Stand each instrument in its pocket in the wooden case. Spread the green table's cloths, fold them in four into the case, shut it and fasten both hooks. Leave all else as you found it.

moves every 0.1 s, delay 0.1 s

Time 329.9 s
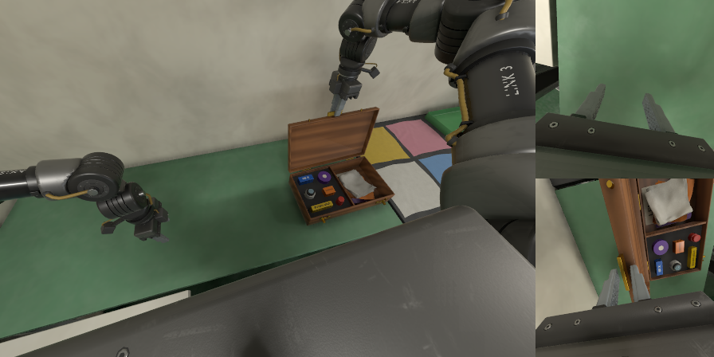C556 R561602398500600497528497404020e582519344 L410646301500600500472500596062e359551281

R502499495500501500500
R503498493500501501500
R503498492501500502500
R503497488502500504500
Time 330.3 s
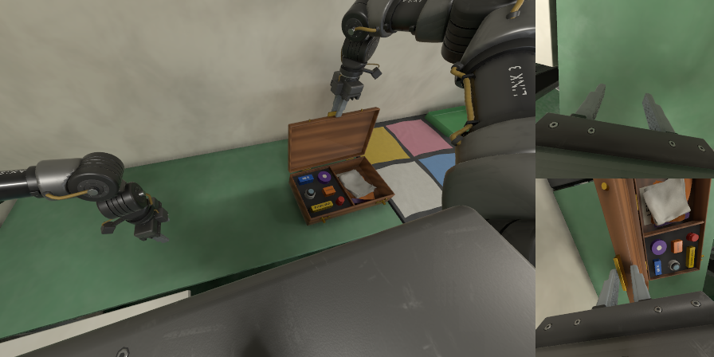C556 R561601396500600497528497404020e584518343 L410646301500600500472500596062e360551280

R504496485502500505500
R506496482502500506500
R506497481502500506500
R506497479502500506500
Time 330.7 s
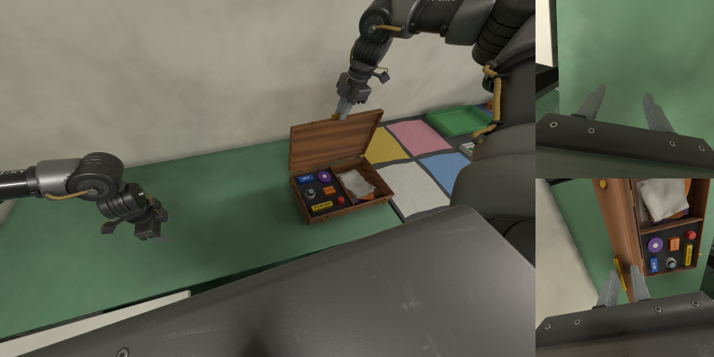C556 R563600390492600501528503404020e596518338 L410646301500600500472500596062e359551280

R506498478502500507500
R506499478502500507500
R506500479502499507500
R506501480503499507500
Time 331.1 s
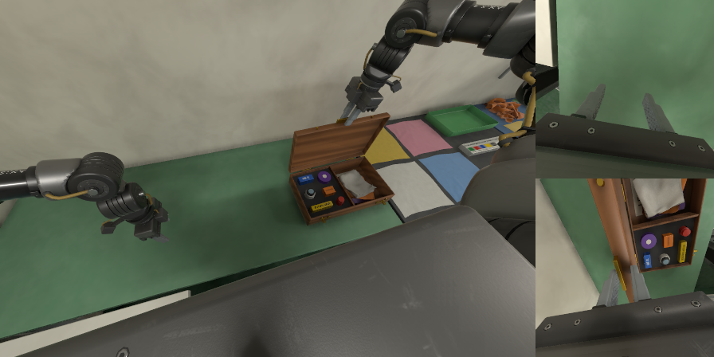C556 R565599381483598504527509404020e611520330 L410646301500600499472501596062e359551280

R505501481503499507500e527509479
R505501483502499506500e523506480
R504501484502499506500
R504502484502500506500
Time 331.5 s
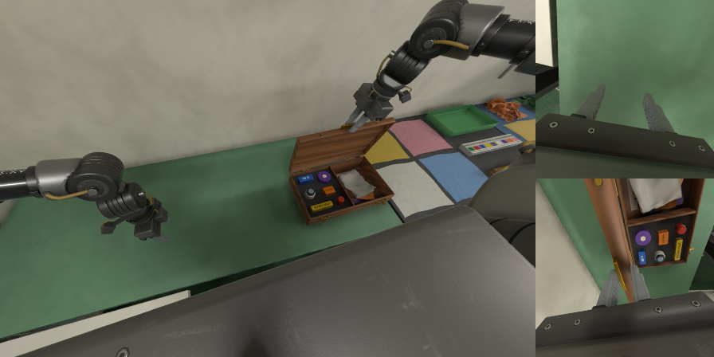C556 R568600374474596508528515405020e622524321 L410646301500600500472500596062e359551281

R504503484502499505500
R505503484502499505500
R504503485502499506500
R504504486502499505500
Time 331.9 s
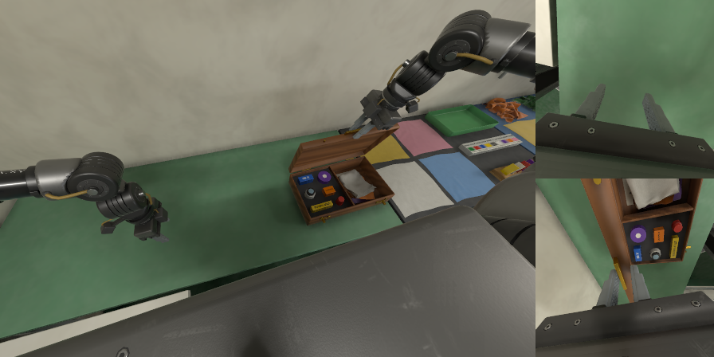C556 R569601367466593511527521406020e631529313 L410646301500600500472500596062e359551280

R503504488502499504500
R502503492501500503500
R501502495501500502500
hold
